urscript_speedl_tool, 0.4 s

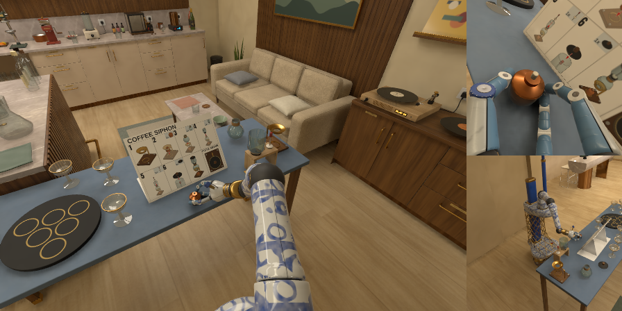R -158 772 699, -86 41 29, 32 0 95, 38, tips 0 -62 150, 8 5 147, -8 5 147. Base. Camera 1622, 0 62 78, 100 0 0

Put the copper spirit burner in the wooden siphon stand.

speedl(in_tool([0.000, 0.000, 0.000, 0.00, 0.00, 0.00]), a=5)
rq_move(217)
set_thumb([0.000, 0.028, -0.001])
set_index([0.000, 0.000, 0.000])
set_middle([-0.001, -0.003, 0.000])
set_base([0.000, 0.000, 0.000])
